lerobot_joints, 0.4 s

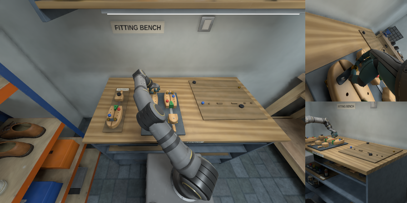R joints -50 61 -50 56 6 75 88, 584 144 61, 0 0 -100, 34 -94 0, 6, tips 14 25 91, 15 50 91, 5 37 53. Torso joints 474. Base. Head 0 49. Camera 18 160 623, 65 0 -76, 0 -100 0
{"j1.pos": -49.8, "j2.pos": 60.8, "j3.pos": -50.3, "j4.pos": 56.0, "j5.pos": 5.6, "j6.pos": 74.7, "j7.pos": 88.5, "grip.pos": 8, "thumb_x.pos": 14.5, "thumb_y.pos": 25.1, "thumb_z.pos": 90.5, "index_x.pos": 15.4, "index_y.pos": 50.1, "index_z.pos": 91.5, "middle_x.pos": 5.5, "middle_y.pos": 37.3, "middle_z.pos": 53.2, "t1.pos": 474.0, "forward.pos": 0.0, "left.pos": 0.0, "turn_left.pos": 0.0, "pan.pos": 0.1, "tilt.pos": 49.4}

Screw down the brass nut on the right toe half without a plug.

{"j1.pos": -49.2, "j2.pos": 61.5, "j3.pos": -50.2, "j4.pos": 54.4, "j5.pos": 5.7, "j6.pos": 76.2, "j7.pos": 88.6, "grip.pos": 0, "thumb_x.pos": 14.7, "thumb_y.pos": 29.1, "thumb_z.pos": 88.5, "index_x.pos": 15.4, "index_y.pos": 46.1, "index_z.pos": 89.4, "middle_x.pos": 5.5, "middle_y.pos": 37.6, "middle_z.pos": 53.1, "t1.pos": 474.0, "forward.pos": 0.1, "left.pos": 0.0, "turn_left.pos": 0.0, "pan.pos": 0.0, "tilt.pos": 49.4}
